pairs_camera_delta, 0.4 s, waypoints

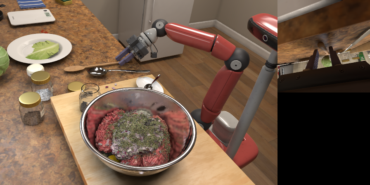R -82 -140 1200, -78 62 7, 40 59 -70, 32. Camera 1555, 10 -79 -61

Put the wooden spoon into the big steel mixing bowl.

position x=+0 y=+0 z=+0 grip=-32
